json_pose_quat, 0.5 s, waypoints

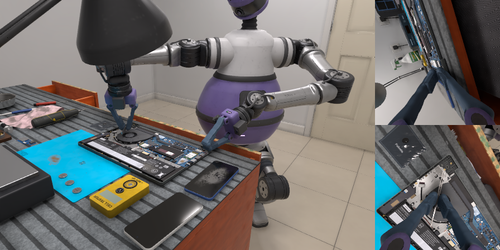R 385 -509 800, -22 2 -98, 11 99 0, 3. L 524 -267 784, 47 -79 -39, -20 33 -92, 0. Camera 1191 -418 1126, -92 13 -38, 13 99 1
{"right": {"position": [0.385, -0.509, 0.800], "rotation": [0.109, -0.054, -0.993, -0.006], "gripper": 0.003}, "left": {"position": [0.524, -0.267, 0.784], "rotation": [0.146, -0.221, 0.803, -0.534], "gripper": 0.000}}

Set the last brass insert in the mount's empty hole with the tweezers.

{"right": {"position": [0.386, -0.508, 0.794], "rotation": [0.109, -0.088, -0.990, -0.010], "gripper": 0.006}, "left": {"position": [0.525, -0.267, 0.780], "rotation": [0.147, -0.221, 0.804, -0.531]}}
